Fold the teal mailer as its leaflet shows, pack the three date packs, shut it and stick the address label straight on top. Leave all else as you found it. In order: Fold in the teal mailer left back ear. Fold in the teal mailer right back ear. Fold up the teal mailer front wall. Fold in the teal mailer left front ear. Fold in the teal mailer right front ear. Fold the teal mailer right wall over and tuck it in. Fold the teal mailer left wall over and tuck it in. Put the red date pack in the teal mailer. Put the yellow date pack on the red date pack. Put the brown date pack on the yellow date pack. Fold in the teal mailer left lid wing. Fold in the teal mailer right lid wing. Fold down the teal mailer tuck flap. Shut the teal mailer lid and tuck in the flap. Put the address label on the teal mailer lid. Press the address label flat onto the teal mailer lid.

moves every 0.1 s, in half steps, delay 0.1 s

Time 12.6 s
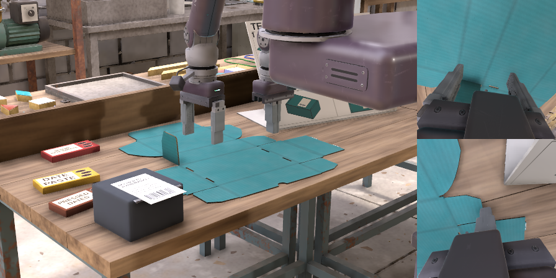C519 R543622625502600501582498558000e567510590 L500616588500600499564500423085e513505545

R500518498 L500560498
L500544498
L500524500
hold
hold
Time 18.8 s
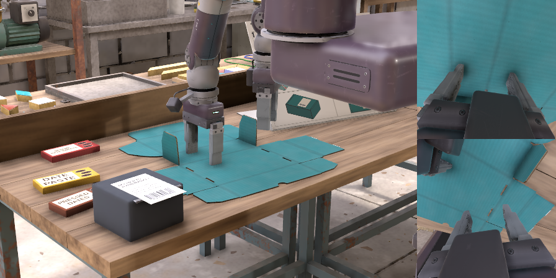C519 R535606586499600502522498598063e557485569 L500626588500600500557500418084e512516546

R521518422502412498500
R521520424502416498506
R515534434502436500500
R511550447500458500500
R504562464498478500500
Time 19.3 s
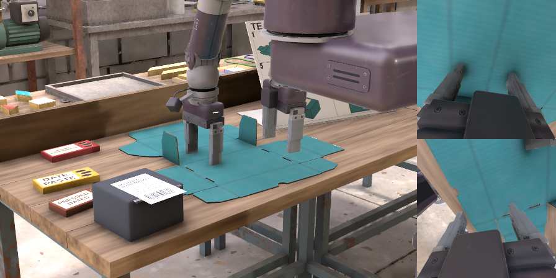C519 R540611566497600505451494587082e556487556 L500626588500600500557500418084e512516546

R500564478
R500554490
R500538500
R499520504
hold
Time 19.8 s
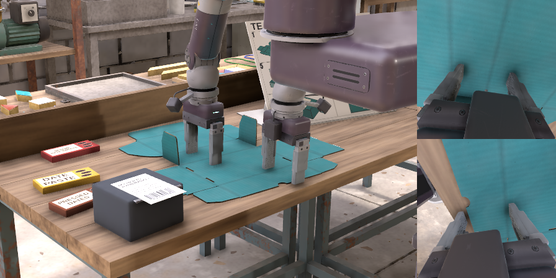C519 R541625560497600504442495581083e555501552 L500626588500600500557500418084e512516546

hold
R492506513
R486504522
R481502529
R479500531
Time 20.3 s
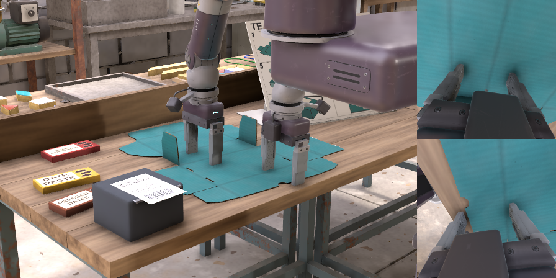C519 R540625560498600503442496582083e553500554 L500626588500600500557500418084e512516546

R482492525
R482484521
R483478517
R481474515
R481474515
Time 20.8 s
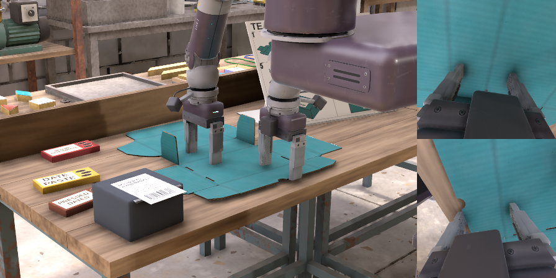C519 R539623563499600503442497581085e551498557 L500626589500600500558500418084e512517546

R479476517
R479476519
R481478517 L505526493
R495492503 L505522493
R513508492 L505518493
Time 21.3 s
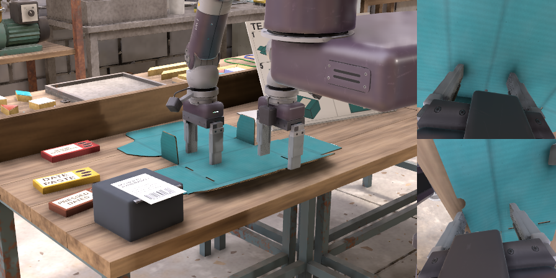C519 R539618564499600503442497581085e550493558 L500626589500600501558500418084e512517546

R534528502
R546538514
R532528514
R513510506
hold
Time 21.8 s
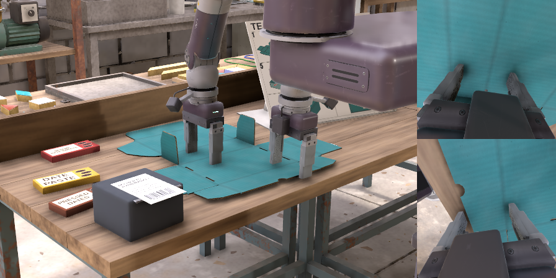C519 R545624566497600504442495582082e559499557 L500626589500600500558500418084e512516546

hold
R496500510502498500500
R495500517502496500500
R493486519
R489468516
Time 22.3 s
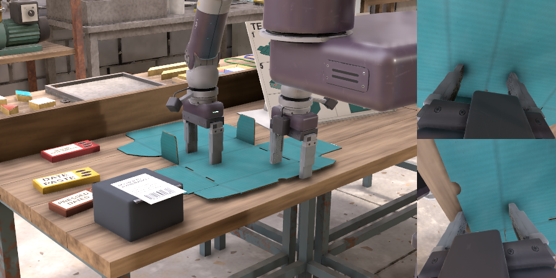C519 R545624567497600505441495581083e560500558 L500626589500600501558500418084e512516546

R482454523
R474452532
R465460541 L506518491
R458470546
R455480553
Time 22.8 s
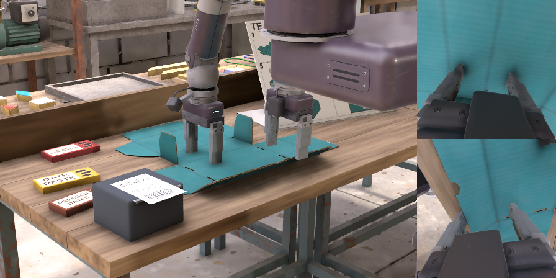C519 R543615573498600504440496580084e555490563 L500626589500600500558500418084e512516546

R454488557
R456498557507500505500
R459506552511500508496 L504518490498500500500
R466518543509500508500
R472528536507502505491
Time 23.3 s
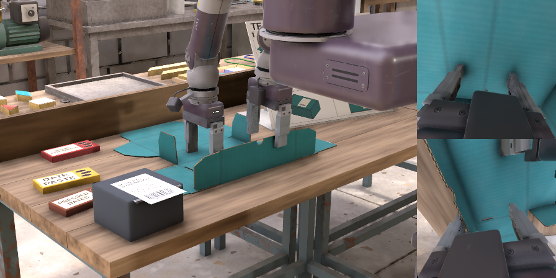C519 R533613585496600507440492580080e551489570 L500626589500600500558500418085e513516546

R482528521504502503500
R498516502500500500485
R516498474494500497500
R527486458491500494481
R531496436489500492500
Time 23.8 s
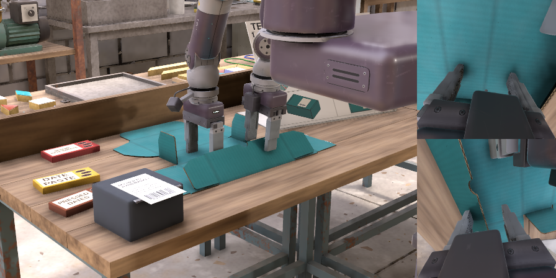C519 R532617587495600507441491580057e550493571 L500626589500600500558500418084e513516546

R527518425489500492484
R511540433
R496550453496500497490
R492542472
R498528486
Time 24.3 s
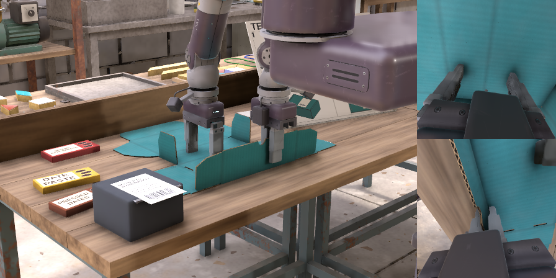C519 R535622572500600501441499581013e545497566 L500626589500600500558500418084e513516546

R504514490
R507508493500500500493
R507508493500500498493
R510508491
R510508491498502498500
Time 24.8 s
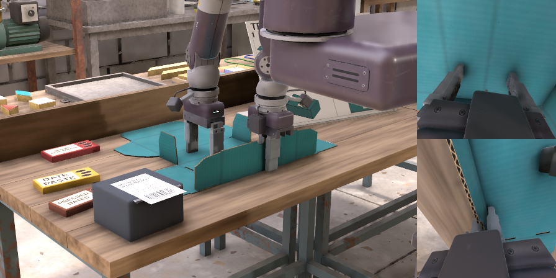C519 R534625571499600501440499580008e544500565 L500626589500600500557500418085e513516546

hold
hold
hold
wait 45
L497474483500494500491
L492434472500490500469
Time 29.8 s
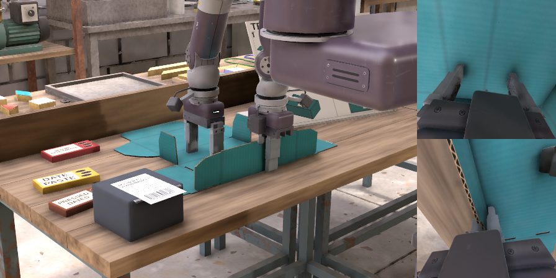C519 R534625571499600501440499580008e545500565 L500626589500600500557500418085e513516546

L490408462500488500500
L496416440498492500462
L501438419498494500500
L506458404500498500475
L512474394
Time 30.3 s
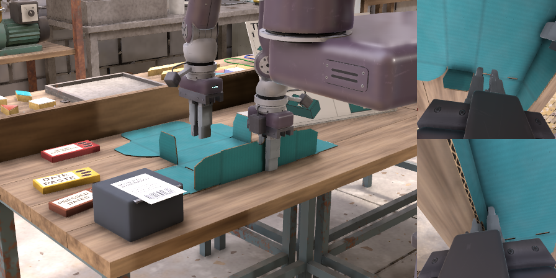C519 R534625570499600501440499580008e544499565 L499609577500600500563501422015e511493541

L516482391498498500500
L523492390
L524502393
L521518410
L515534438
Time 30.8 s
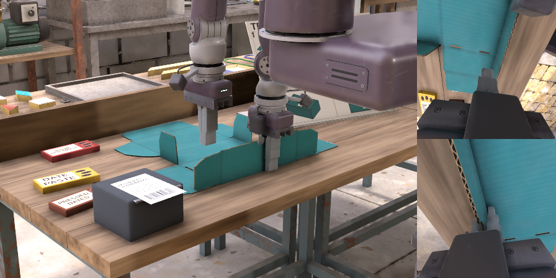C519 R534625570500600501440499580008e544500565 L503606550500600501563501423000e510481532

L496546475
L480546509
L471534538
L476510559500500500500
Re496508501 L495498568e514516513
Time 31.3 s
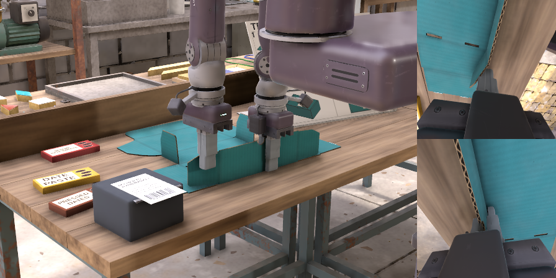C519 R534625570500600501441499580008e544499565 L501615545500600500563500423000e507489533

L517496570
L541496556
L557496536
L559498512
L551498496
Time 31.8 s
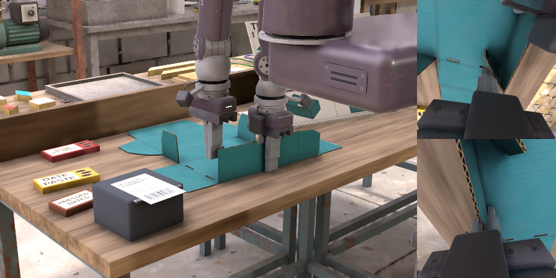C519 R534625570500600501441499581007e544499565 L506615560500600500563500423000e514492537

L532500493
hold
hold
L498500502
L477500527
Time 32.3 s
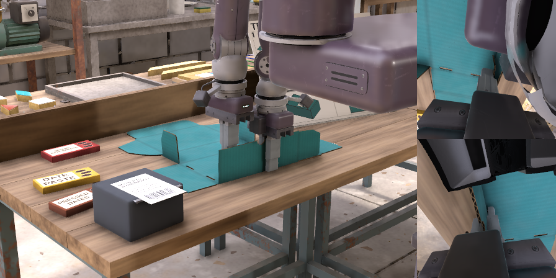C519 R534625570500600501441499581007e544499565 L513615559500600500563500423000e518491538

L453498553500500500510
L440500565500500500508
L440502565500500500526
L445504560
L448508554502500500540
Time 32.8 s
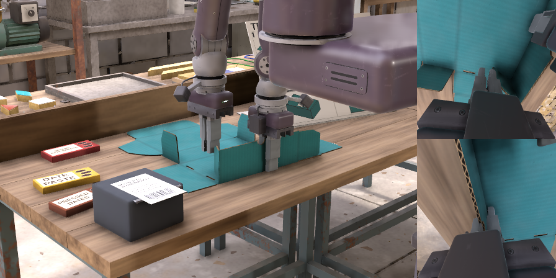C519 R534625570500600500441499581007e544499565 L502616572501600499563499423023e512497540

L451512549502500500534
L454514547502500502530
L455512539
L453510525
L453506500
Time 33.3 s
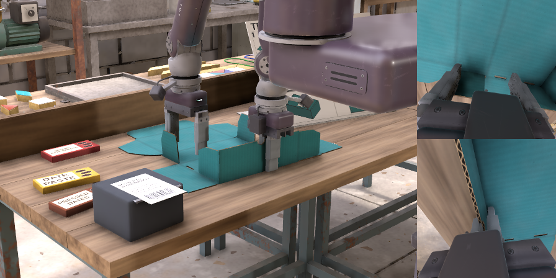C519 R534625570499600500441499581007e544499565 L489619585500600499563499423092e506509543

L457502479
L473500479
L489498490500500500500
hold
hold
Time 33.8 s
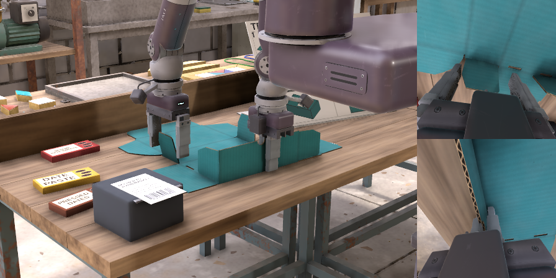C519 R534625570499600501441499581007e544499565 L481620583500600500563500422092e501511541

hold
hold
hold
L504498499
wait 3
L510498500500506500500
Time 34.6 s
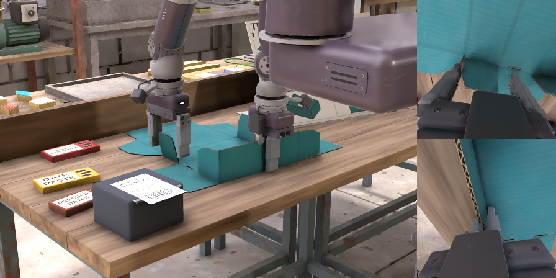C519 R534625570499600501441499581007e544499565 L481620583500600500563500423092e501511541

L519496497500510500500
L519494493500508500500
L516492487500504500500
L515486480
L516478476
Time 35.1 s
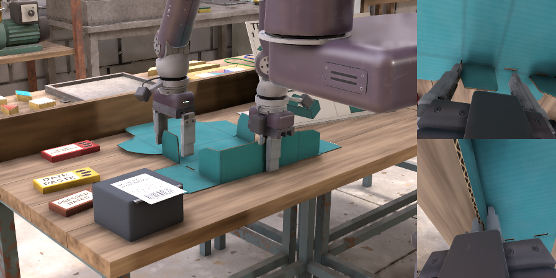C519 R535625570499600500440499580008e544499565 L484618582500600501559501419093e503508541

L519472473
L524470467
L529472460
L534478453
L540488446
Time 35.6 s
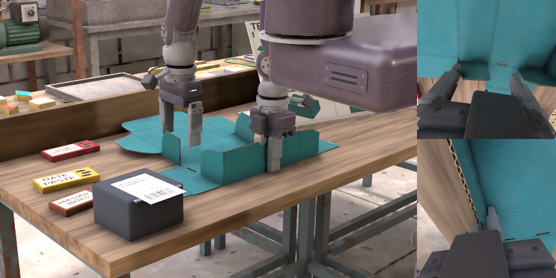C519 R535625569500600500440500580008e544499565 L488610577498600503559503419094e505497539

L542500444492500497496
L537514449
L532524455489500492481
L525528460
L520534465488498490487
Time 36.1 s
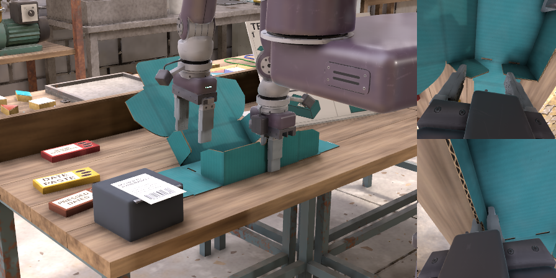C519 R535625569500600500440499580008e544500565 L495607568496600505559507419074e509488536

L512538478
L506538489491500492493
L502540490
L499538494
hold
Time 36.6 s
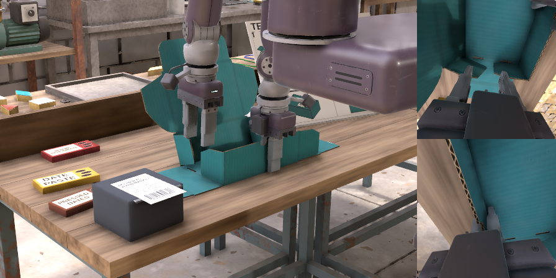C519 R535625569499600501440499580008e544500565 L498608564496600503559505419051e510488535

hold
L496534501
hold
L496530501
L493512503
L491490507
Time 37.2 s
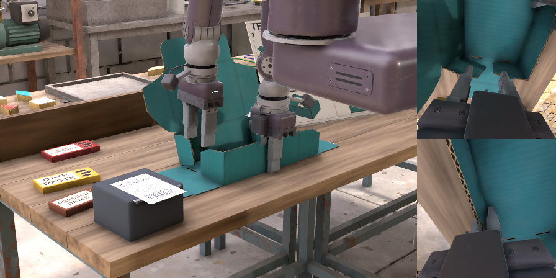C519 R535625569499600501440499580008e544500565 L498608564496600503559504419051e509488536

L493470507
L497456506
L500464502
hold
hold
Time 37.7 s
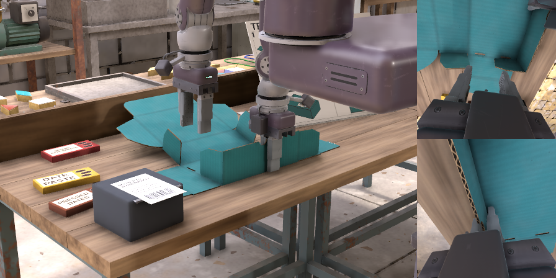C519 R535625570500600500440500580008e544499565 L496601566499600500559501419053e509483534

hold
hold
L491500539500496500525
L481502578500492500540
L475512587500492500500
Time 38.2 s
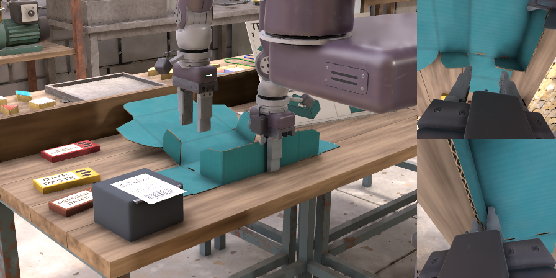C519 R535625570500600500440499580008e544499565 L495601568500600500560500420055e509484535

L480524570
L484542544500498500500
L488554520
L486552502
L479538490
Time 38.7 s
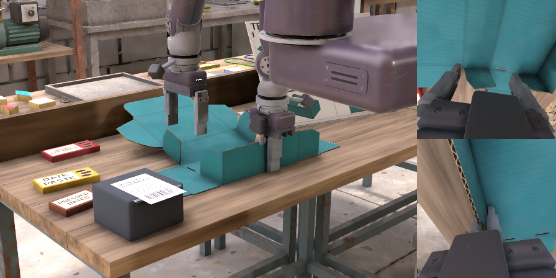C519 R535625570500600500440500580008e544499565 L490609584500600499563499422093e507499542

L471520479
L468508472
L479500480
hold
hold
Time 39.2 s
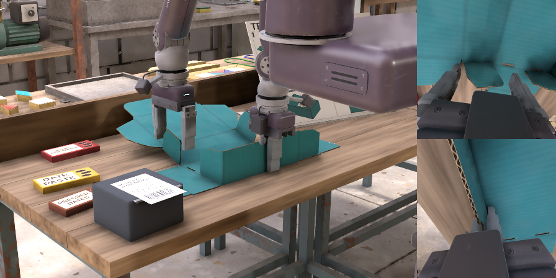C519 R535625570500600500440500580008e544499565 L484614580500600500563500422093e502503540

hold
L508502491
L513504482
L520496475
L527484470
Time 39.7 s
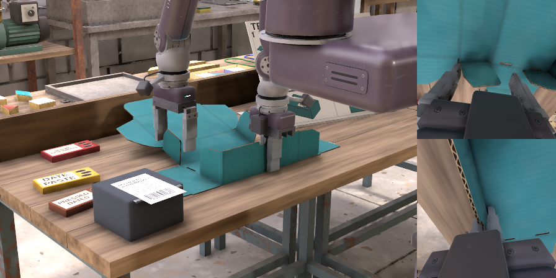C519 R535625570500600500440500580008e544499565 L485615578500600500563500422094e503502540

L533478461
L536478453
L539486450
L539496452496500497496
L533506459
